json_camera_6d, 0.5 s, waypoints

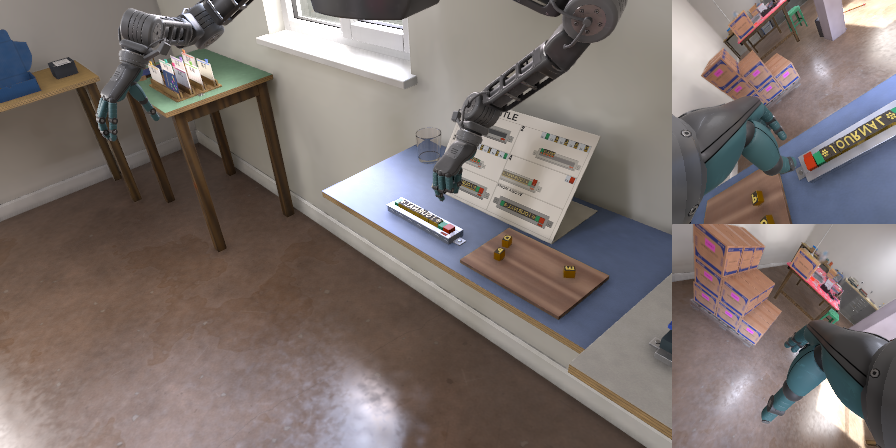R -477 -232 1276, 13 82 56, -68 49 -54, 96, tips 15 -12 123, 21 106 124, 4 106 125, -13 107 122. L 292 -81 1405, 14 82 56, 80 -43 42, 19, tips 15 -23 124, 15 -71 125, 7 -43 74, -10 -40 66. Base. Camera 891, -14 -82 -56
{"right": {"position": [-0.477, -0.232, 1.276], "rotation": [0.717, 0.310, -0.625, -0.684, 0.486, -0.544], "gripper": 0.096, "thumb": [0.015, -0.012, 0.123], "index": [0.021, 0.106, 0.124], "middle": [0.004, 0.106, 0.125], "ring": [-0.013, 0.107, 0.122]}, "left": {"position": [0.292, -0.081, 1.405], "rotation": [-0.585, -0.387, 0.712, 0.798, -0.429, 0.423], "gripper": 0.019, "thumb": [0.015, -0.023, 0.124], "index": [0.015, -0.071, 0.125], "middle": [0.007, -0.043, 0.074], "ring": [-0.010, -0.040, 0.066]}, "base": [0.000, 0.000, 0.000]}

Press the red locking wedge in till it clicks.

{"done": true}
